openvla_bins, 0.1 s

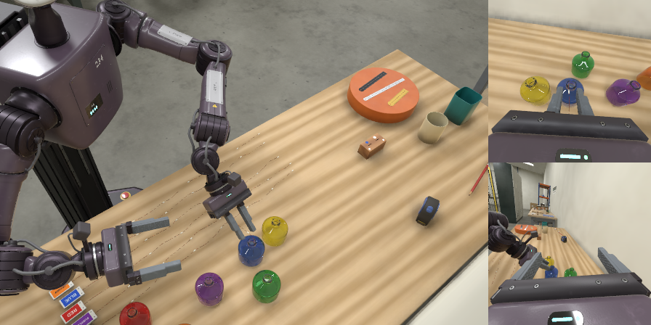R -147 157 809, 95 -18 26, 32 56 -77, 110. L 4 173 1051, 48 86 16, -76 50 -42, 26. Camera 1023, 2 -62 -79

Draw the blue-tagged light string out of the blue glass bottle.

128 128 128 128 128 128 255 128 128 128 128 128 128 52
